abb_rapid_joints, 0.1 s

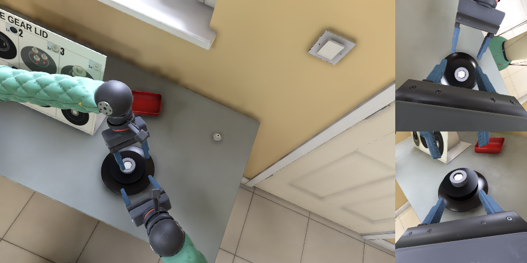R joints 52 44 -55 135 -120 57 16, 605 14 72, 35 76 -55, 91 -42 0, 80. L joints 77 42 -64 115 -71 88 -40, 647 60 149, -21 -45 -87, -92 40 2, 66. Torso joints 453. Camera 471 -118 905, 44 10 -89, 57 -80 18
T_ROB_R: MoveAbsJ [52.0,43.8,-55.0,135.1,-120.1,57.5,16.0], vmax, fine, tool0;
T_ROB_R: g_MoveTo 80.0;
T_ROB_L: MoveAbsJ [77.3,42.4,-63.5,114.7,-70.9,88.0,-39.9], vmax, fine, tool0;
T_ROB_L: g_MoveTo 65.8;
Set_torso [452.8];

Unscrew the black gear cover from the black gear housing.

T_ROB_L: MoveAbsJ [80.7,41.6,-66.4,115.4,-77.6,93.0,-57.0], vmax, fine, tool0;
